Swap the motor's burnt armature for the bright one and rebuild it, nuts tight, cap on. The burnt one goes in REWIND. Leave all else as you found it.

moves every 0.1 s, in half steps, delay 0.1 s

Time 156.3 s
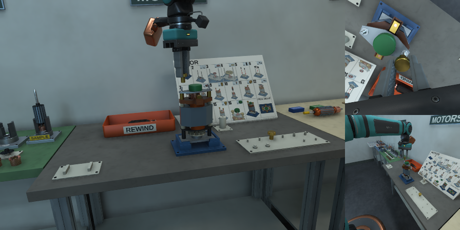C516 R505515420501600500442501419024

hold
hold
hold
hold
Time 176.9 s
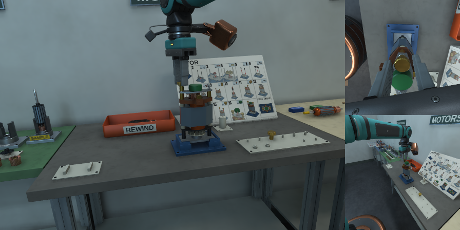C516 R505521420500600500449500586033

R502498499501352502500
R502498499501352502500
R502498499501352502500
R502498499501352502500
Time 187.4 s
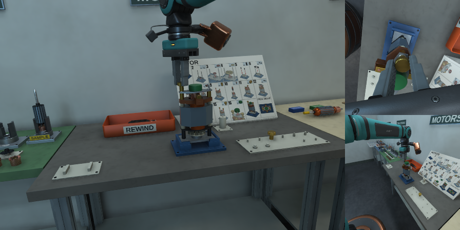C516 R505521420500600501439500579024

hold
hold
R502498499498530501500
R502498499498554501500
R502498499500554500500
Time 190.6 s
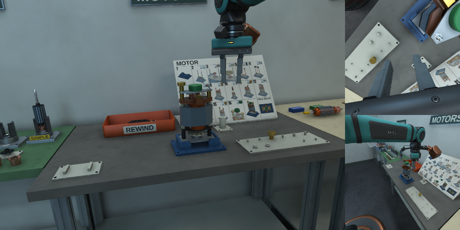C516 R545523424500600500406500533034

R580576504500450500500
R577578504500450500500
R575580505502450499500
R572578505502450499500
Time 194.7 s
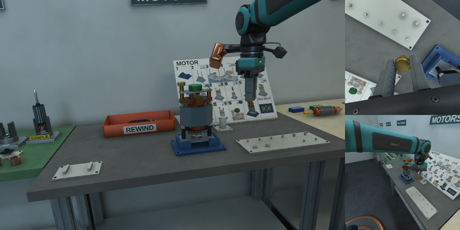C516 R557534425501600500443501418024

R387408493498450501500
R382416494501450502500
R383430491501452502500
R398452492501460502500
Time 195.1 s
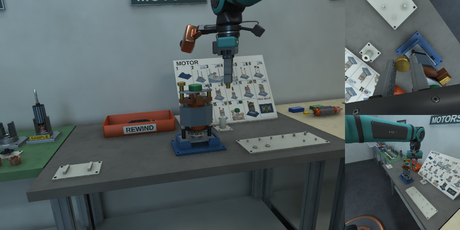C516 R539520425501600500469501405024

R421474493498470501500
R453490497498482501500
hold
hold
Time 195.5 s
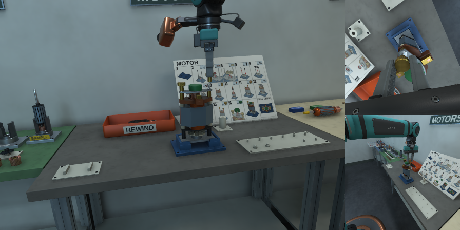C516 R526516424500600500485500401024

hold
hold
R502506499
R500516497
R500522497
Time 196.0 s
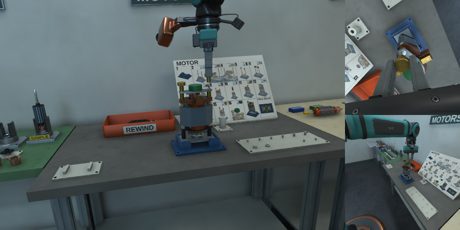C516 R526516424500600500486500401024

R500522497
R502516499
hold
hold
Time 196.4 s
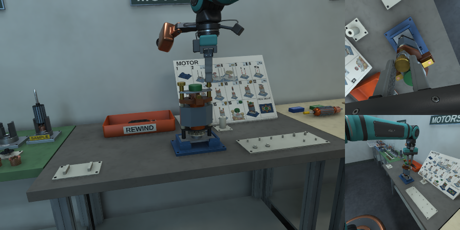C516 R526520424500600500485500401024

hold
R500498497500544500500
R500498497500586500500
R500498497500624500500
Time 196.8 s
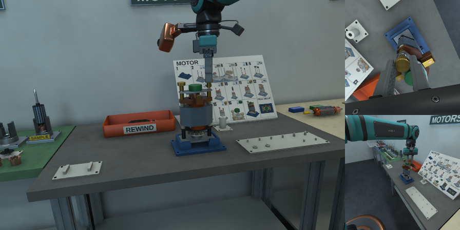C516 R526520424500600500476500403024

R502498499500634500500
R502498499500638500500
R502500499500640500500
R502498499500640500500
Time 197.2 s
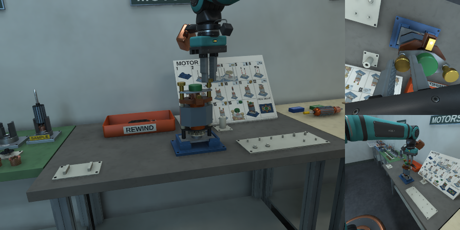C516 R526520424500600500422500437024

R502498499500640500500
R502498499500640500500
R502498499500640500500
R502500499500640500500
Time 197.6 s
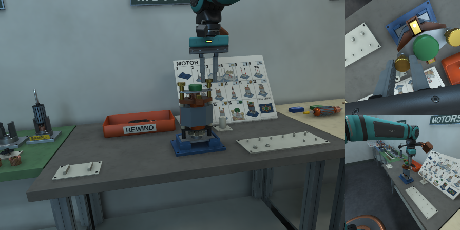C516 R526520424500600500402500521024

R502500499500638500500
R502498499500638500500
R502498499500640500500
R502498499500640500500
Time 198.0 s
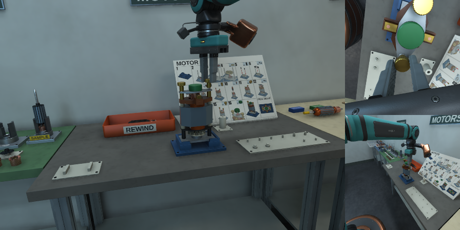C516 R526520424500600500437500578024

R502498499500640500500
R502500499500640500500
R502500499500640500500
R502500499500640500500
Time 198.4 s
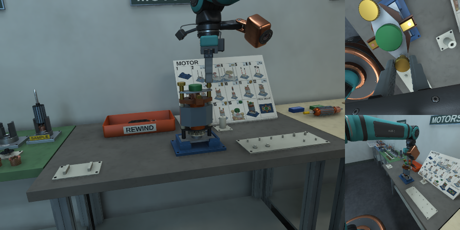C516 R526520424500600500520500598024

R502498499500632500500
R502498499500596500500
hold
hold
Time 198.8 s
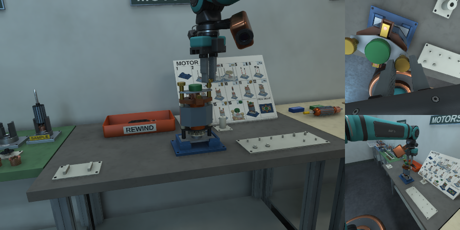C516 R526520424500600500574500567024

hold
hold
hold
R502498499500454500510
R502498499500408500500
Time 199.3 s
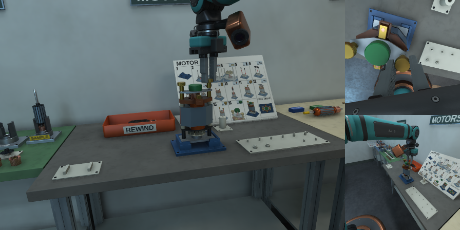C516 R526520424500600500579500561024

R500498497500368500500
R500498497502356499500
R500498497502352499500
R500498497502352499500
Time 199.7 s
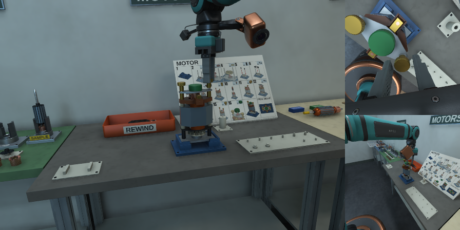C516 R526520424500600500532500595034

R500498497500350500500
R500498497500350500500
R502496499501352502500
R502496499501352502500
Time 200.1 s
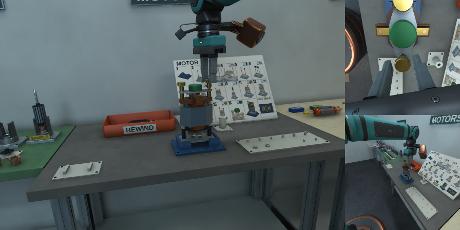C516 R526520424500600499451501587034

R502496499501352502500
R500498497503350500500
R499498498503350500500
R500498497501352502500
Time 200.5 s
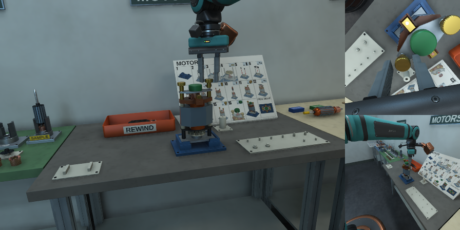C516 R526520424500600500403500523034

R500496497500352500500
R502498499500352500500
R502496499500350500500
R502498499500350500500
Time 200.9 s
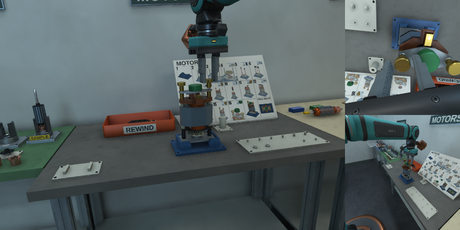C516 R526520424500600500418500443034

R500496497500352500500
R500498497500352500500
R500496497498352501500
R502498499498350501500
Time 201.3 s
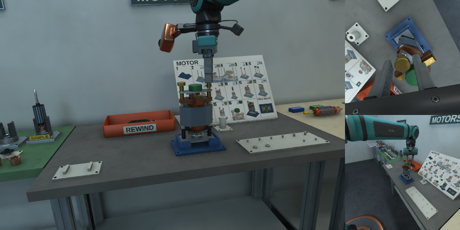C516 R526520424501600500487501401034

R502498499498352501500
R502498499500366500479
R500498497500444500500
R500498497500534500500
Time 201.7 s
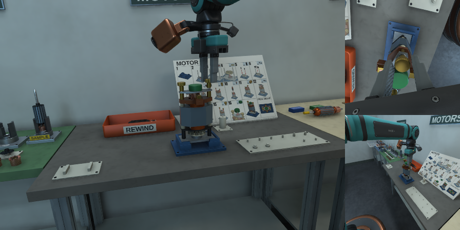C516 R526520424500600500564500423024

R500498497500606500500
R500498497500638500500
R500498497500648500500
R500498497500648500500
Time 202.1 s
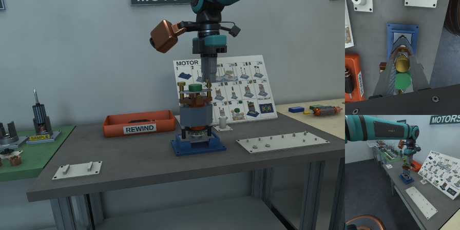C516 R526520424500600500535500406024

R499498498500648500500
R499498498500648500500
R499498498500650500500
R500498500501650502500
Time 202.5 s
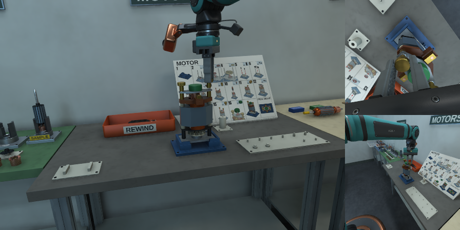C516 R526520424500600500455500411024

R500498500501650502500
R500498500501648502500
R500498500500648500500
R500498500500648500500
